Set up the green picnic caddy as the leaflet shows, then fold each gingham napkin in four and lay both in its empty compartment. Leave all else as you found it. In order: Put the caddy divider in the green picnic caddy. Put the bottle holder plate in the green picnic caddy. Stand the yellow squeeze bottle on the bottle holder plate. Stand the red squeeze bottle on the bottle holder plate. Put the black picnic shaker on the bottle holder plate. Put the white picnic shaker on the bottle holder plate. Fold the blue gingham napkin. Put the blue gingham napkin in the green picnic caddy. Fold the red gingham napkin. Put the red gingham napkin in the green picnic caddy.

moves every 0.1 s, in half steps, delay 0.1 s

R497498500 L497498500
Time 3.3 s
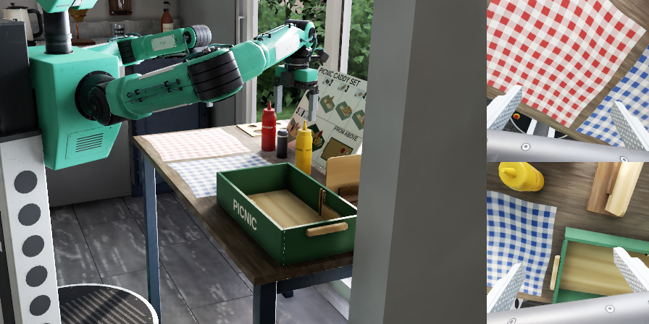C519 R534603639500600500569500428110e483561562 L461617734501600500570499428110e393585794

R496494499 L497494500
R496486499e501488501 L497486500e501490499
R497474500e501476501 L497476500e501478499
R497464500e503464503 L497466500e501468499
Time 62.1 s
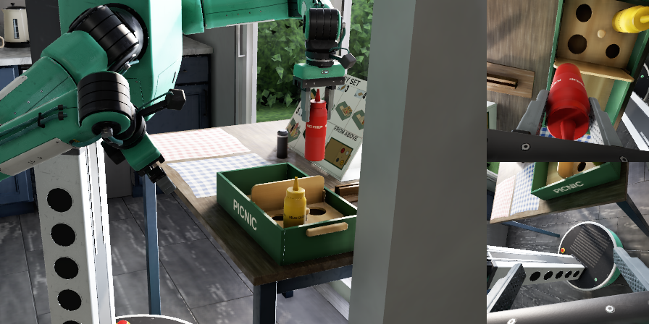C519 R460586492518566573556554438110e371590481 L542594581499600500409500460047e541531674

L507544452e502530445
L503532473e500520467
L501518490
hold
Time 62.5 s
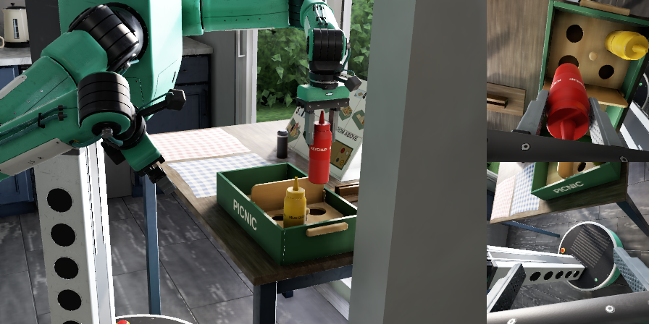C519 R460586492518566573556554438110e371590481 L543602573500600500409500460047e541536666

hold
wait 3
L497496506
hold
hold
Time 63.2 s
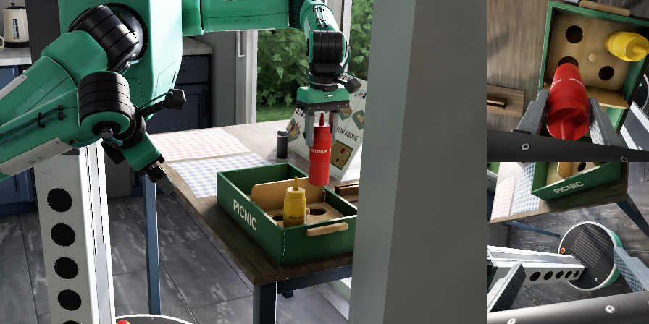C519 R460586492518566573556554438110e371590481 L543601574500600500409500460047e541536667

hold
L496524502
L493552502501502501500
L494566503
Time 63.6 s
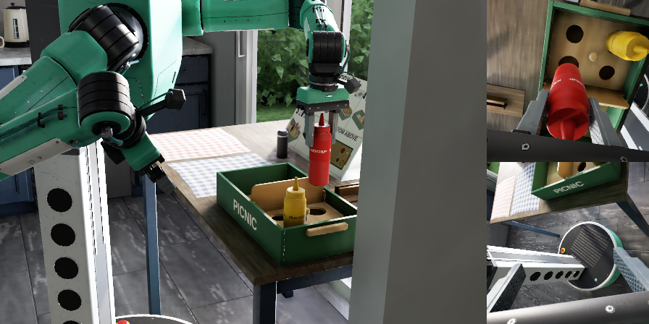C519 R460586492518566573556554438110e371590481 L543605574500600500408500460047e541539666

L497560503500500500500
L499548504
L497534503e500516492
Re501500499 L497524503e500508494
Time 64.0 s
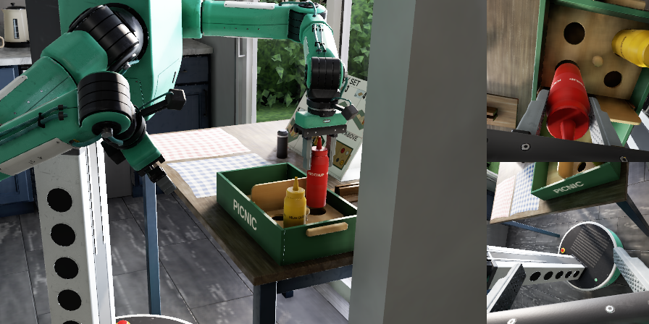C519 R460586492518566573556554437110e371590481 L543618574499600500408499460047e541545665

L499520501
L499522501
L496534504
L497536503
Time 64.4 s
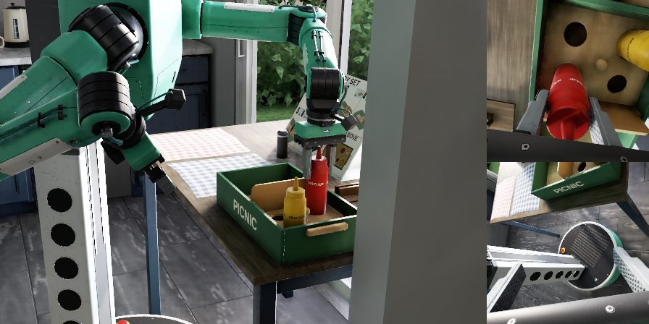C519 R460586492518566573556554438110e371590481 L543625574499600500408499460047e541548664

L499536501
L499528501
L499518501
L497508503
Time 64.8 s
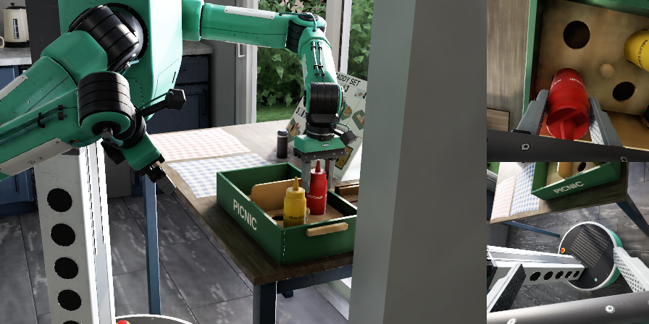C519 R460586492518566573556554438110e371590481 L543631574499600500408499460047e541552664

hold
hold
L499506501
L499508501500500500515
